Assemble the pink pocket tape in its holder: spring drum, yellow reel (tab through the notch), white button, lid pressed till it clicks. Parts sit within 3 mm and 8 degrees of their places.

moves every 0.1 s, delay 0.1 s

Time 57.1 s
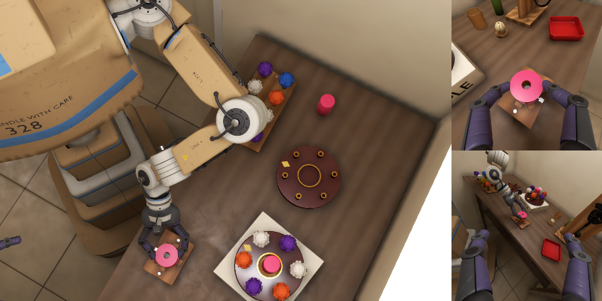C575 R397784261587548513526477406126t500426646i500574647e296772280 L469838276506568427400500492050t500533646i500466647e515758339

L500504501
L500504502
L500504502
L500504501
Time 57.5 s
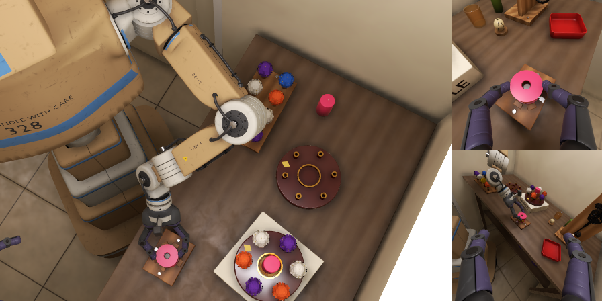C575 R397784261587548513526477406126t500426646i500574647e296772280 L469840276506568427400500492050t500533646i500466647e514759339

L500504501
L501504502
L501504501
L501504501
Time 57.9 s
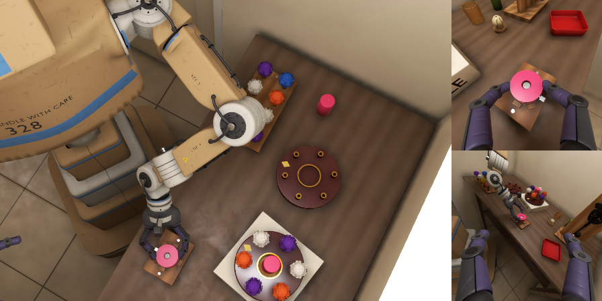C575 R397784261587548513526477406126t500426646i500574647e296772280 L469843276506568427400500492050t500533646i500466647e514760338

L500504502
L500503502t500493499i500511498
Lt500501500i500501500
Lt500502500i500498500
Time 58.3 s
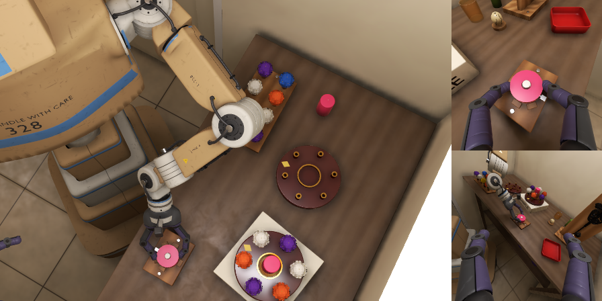C575 R397784261587548513526477406126t500426646i500574647e296772280 L469845276506568427400500492051t500533646i500466647e513761338

Lt500504500i500496500
Lt500506500i500493500
Lt500506500
Lt500504500i500497500
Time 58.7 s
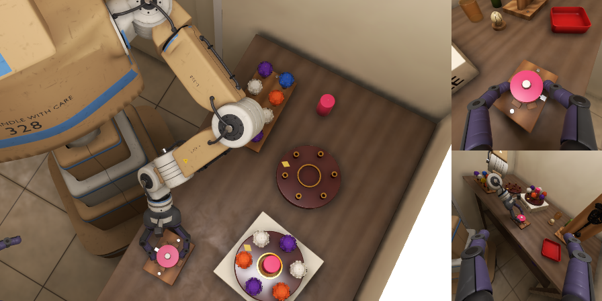C575 R397784261587548513526477406126t500426646i500574647e296772280 L469845276506568427400500492059t500538646i500462647e513761338

Lt500501500
hold
hold
L501494501
L501489502t500494500i500506500
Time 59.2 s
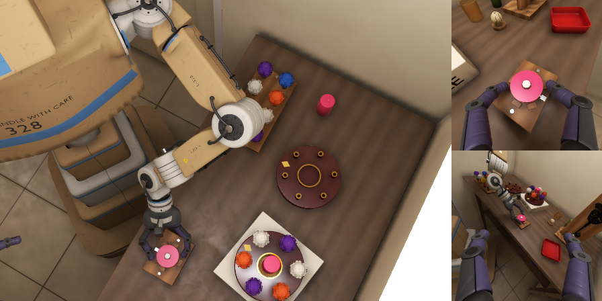C575 R397784261587548513526477406126t500426646i500574647e296772280 L469845276506568427400500492066t500541646i500459647e513761338

L500489503t500488500i500512500
L500491503t500488500i500512500
L500494502t500488500i500512500
Lt500497499i500504499
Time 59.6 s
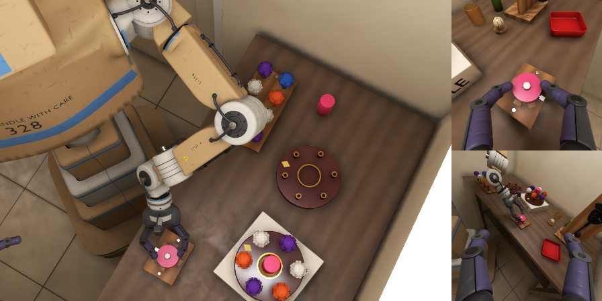C575 R397784261587548513526477406126t500426646i500574647e296772280 L469841277506568427400500492044t500530646i500469647e514759339

Lt500493498i500510497
L500500501t500497499i500503499
L500501501t500492499i500510498
L501501502t500500501i500500501
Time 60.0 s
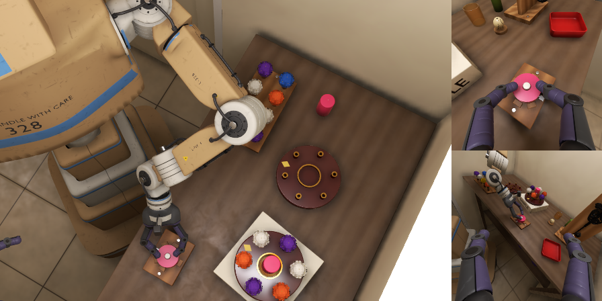C575 R397784261587548513526477406126t500426646i500574647e296772280 L469841277506568427400500492030t500523645i500477645e514759339

L501501502t500498500i500505500
L500501501t500503501i500497502
L500502501
L500503501
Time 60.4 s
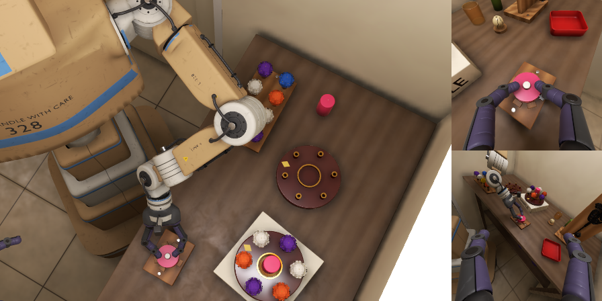C575 R397784261587548513526477406126t500426646i500574647e296772280 L469842277506568427400500492025t500522645i500480646e514759338

L501505502i500497501
L501507502t500503501i500496501
L501509502
L501509502t500504502i500495502
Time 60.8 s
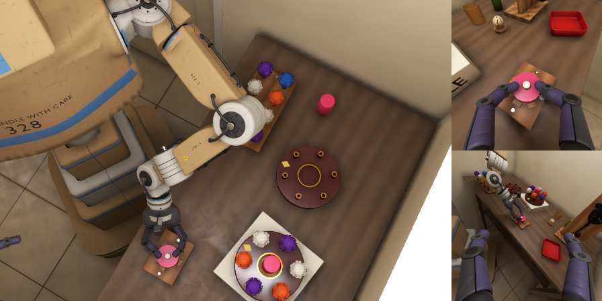C575 R397784262587548513526477406126t500426646i500574647e296772280 L469842277506567426400500492025t500521645i500479646e514760338

L501510502t500505502i500495502
L501511502
Lt500506502i500494502
L501510502
L501507502t500507503i500494503
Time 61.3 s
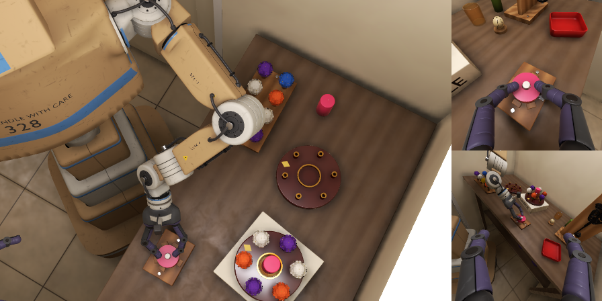C575 R397784262587548513526477406126t500426646i500574647e296772280 L469842277506567426400500492026t500521645i500479645e514760338

L501502502i500493503
L501498502t500508503
L501496502i500492503
L500496502t500506501
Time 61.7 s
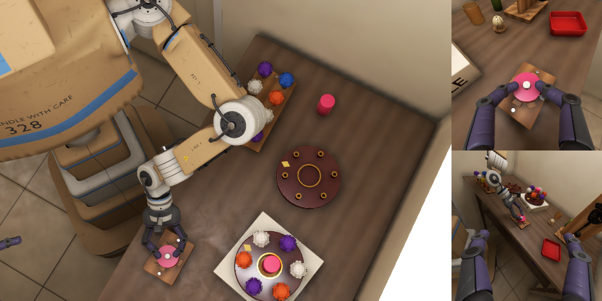C575 R397784261587548513526477406126t500426646i500574647e296773280 L469842277506568427400500492030t500524647i500477647e514759339

Lt500499499i500498500
L500498501t500496498i500503498
Lt500495498i500505498
L501498501
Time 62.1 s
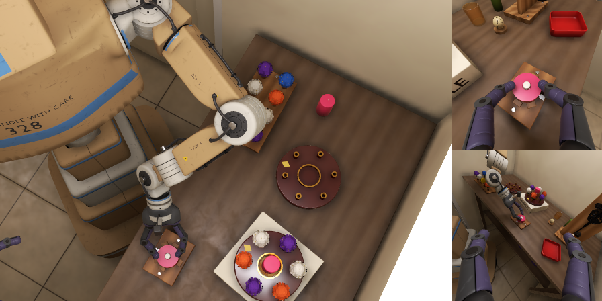C575 R397784261587548512526477406126t500426646i500574647e296772280 L469841277506568427400500492038t500527647i500473648e514759339

L500493502t500498500
L500487502
L500480501
L501474501t500506500i500494500
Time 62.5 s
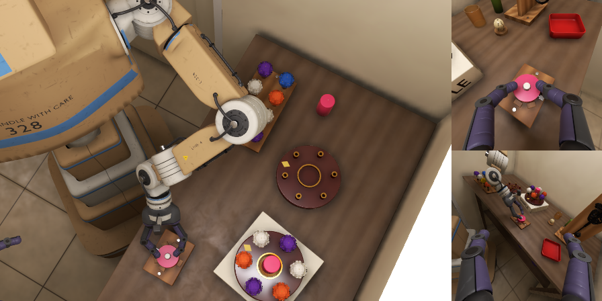C575 R397784261587548513526477406126t500426646i500574647e296772280 L469839277506568427400500492031t500524646i500476647e515758339

L501465499499500500500t500518500i500482500
L501459496498500500500t500529500i500471500
L501463491497500500500
L501472485495499499500
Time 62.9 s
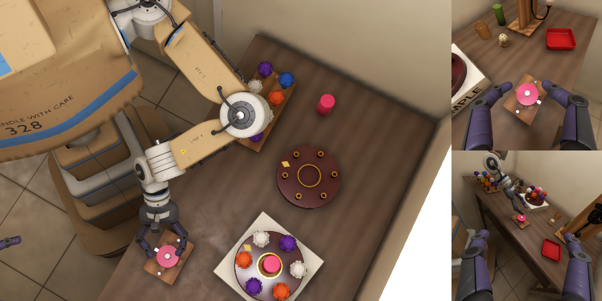C575 R397784261587548513526477406126t500426646i500574647e296772280 L469825276505567426400500493061t500540647i500462647e516752339

L502482481493499499500
L502491481493500500500
L502496485494500500500
L501497490495500499500
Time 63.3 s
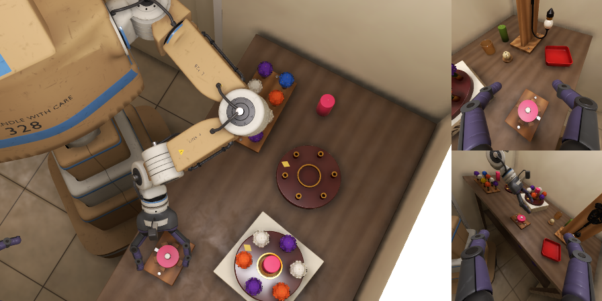C575 R397784261587548513526477406126t500426646i500574647e296772280 L470817268506561421400500492089t500553646i500447647e516749339

L500498495
hold
hold
hold
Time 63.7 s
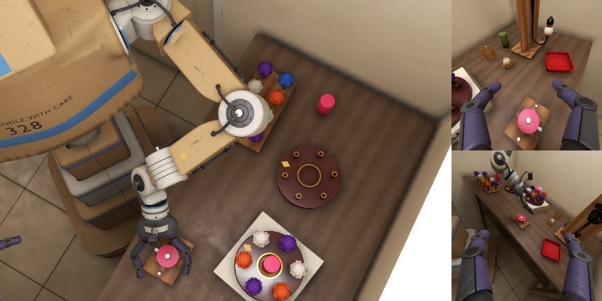C575 R397784261587548513526477406126t500426646i500574647e295772280 L470816264507557418400500492089t500553646i500447647e516749338

L501498502
hold
hold
hold
hold
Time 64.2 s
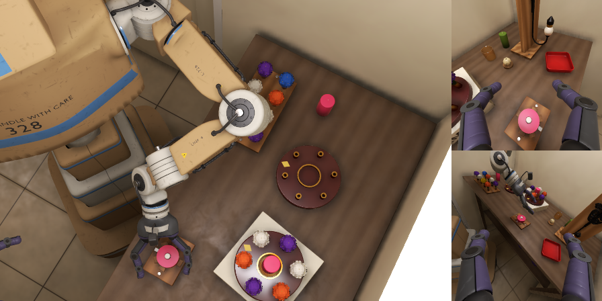C575 R397784261587548513526477406126t500426646i500574647e296772280 L470816264507557418400500492089t500553646i500447647e516749339

hold
hold
hold
hold
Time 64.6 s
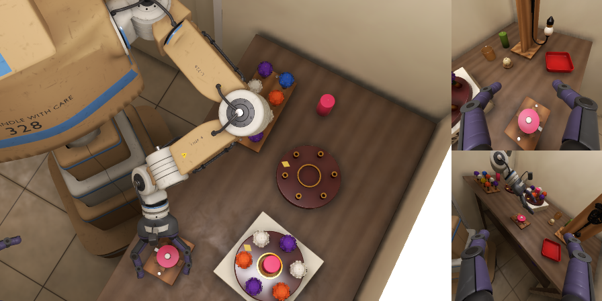C575 R397784261587548513526477406126t500426646i500574647e296772280 L470816264507557418400500492089t500553646i500447647e516749339

done
